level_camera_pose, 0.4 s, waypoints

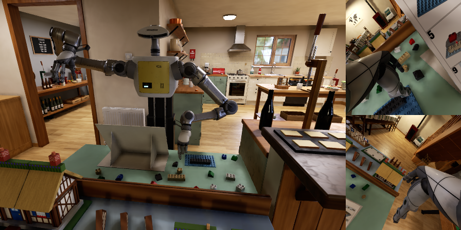R -554 108 957, 0 100 0, -13 0 -99, 104, tips 9 -10 133, 25 112 135, 7 113 135, -11 113 131. L 55 562 967, 1 100 1, 22 -1 97, 33, tips 13 -17 134, 16 -85 136, 7 -47 80, -11 -43 71. Base. Camera 637, 0 30 95, 100 0 0
R361527489500600500487500401104t500500500i500500500m500500500r500500500 L514640492501600501522499597033t500500500i500500500m500500500r500500500 B500500500

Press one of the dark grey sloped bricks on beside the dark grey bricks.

L504647490500600501523499597033t500499500i500499500r500500499
